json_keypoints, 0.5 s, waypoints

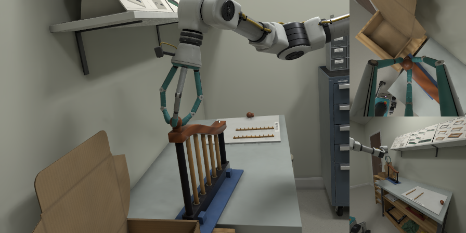R 789 -258 330, 34 4 -94, -31 -94 -15, 30, tips 0 -21 199, 18 9 199, -16 16 199. Base. Camera 948 562 560, -18 -95 -25, -96 22 -14
{"arm": {"points": [748.6, -263.0, 442.3, 797.2, -234.2, 333.5, 781.6, -281.5, 325.7], "thumb": [0.0, -21.5, 199.4], "index": [18.1, 9.1, 198.9], "middle": [-16.5, 16.2, 199.3]}, "base": [0.0, 0.0, 0.000]}

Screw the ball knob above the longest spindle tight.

{"arm": {"points": [748.8, -263.2, 442.3, 771.1, -233.2, 324.1, 806.5, -282.8, 334.4], "thumb": [0.0, -27.5, 199.4], "index": [23.6, 13.5, 199.0], "middle": [-23.6, 14.0, 199.4]}, "base": [0.0, -0.1, 0.000]}
